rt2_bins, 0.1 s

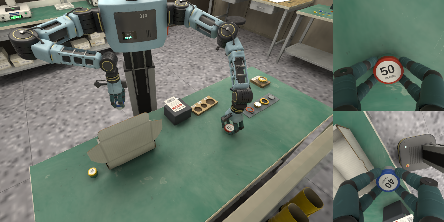R 344 -151 171, 0 0 -100, -98 18 0, 22, tips 19 -19 130, 19 19 131, -19 19 131, -19 -20 131. L 536 390 27, -1 0 -100, -95 -30 1, 37, tips 19 26 130, 19 -27 131, -19 -27 131, -19 27 131. Base. Camera 1036 -83 752, -69 17 -70, 25 97 -1

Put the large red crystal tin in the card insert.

0 128 128 128 128 128 128 239 128 128 128 128 128 128 128 128 128 128 128 128 128 127 135 128 128 128 204 128 128 128 128 128 128 128 128 128 128 128 128 128 128 128
